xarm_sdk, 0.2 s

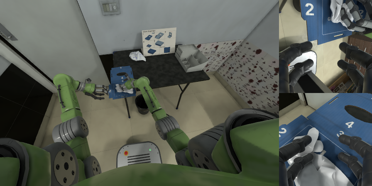R 635 68 781, 53 59 -61, 73 -68 -1, 46, tips 18 -31 146, 18 31 146, -18 31 146, -18 -31 146. L 515 204 828, 5 -68 -73, 5 -73 68, 46, tips 18 31 147, 18 -31 147, -18 -30 147, -18 31 147. Base. Head -7 56. Camera 100 -8 1419, 55 -7 -83, -12 -99 0
right.set_servo_cartesian([635.2, 68.2, 780.8, -178.9, -52.5, 46.2])
right.set_gripper_position(311)
right.move_thumb(18.3, -31.2, 146.5)
right.move_index(18.4, 30.9, 146.4)
right.move_middle(-18.4, 31.5, 146.5)
right.move_ring(-18.4, -31.0, 145.6)
left.set_servo_cartesian([515.5, 204.3, 827.7, 137.2, -0.1, 4.3])
left.set_gripper_position(309)
left.move_thumb(18.5, 31.0, 146.7)
left.move_index(18.4, -30.9, 146.8)
left.move_middle(-18.4, -30.4, 147.0)
left.move_ring(-18.4, 31.4, 147.0)
base.move(0.0, 0.0, 0.0)
head.move(-6.8, 56.1)

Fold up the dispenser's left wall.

right.set_servo_cartesian([633.1, 67.1, 767.2, -180.1, -51.5, 47.3])
right.move_index(18.4, 30.6, 146.6)
right.move_middle(-18.4, 31.7, 146.5)
right.move_ring(-18.4, -31.0, 146.8)
left.set_servo_cartesian([517.2, 203.6, 826.9, 137.2, -0.1, 4.3])
left.set_gripper_position(310)
left.move_thumb(18.5, 31.1, 146.5)
left.move_index(18.4, -30.5, 146.8)
left.move_middle(-18.4, -29.7, 147.0)
base.move(0.1, 0.0, 0.0)
head.move(-6.6, 56.1)
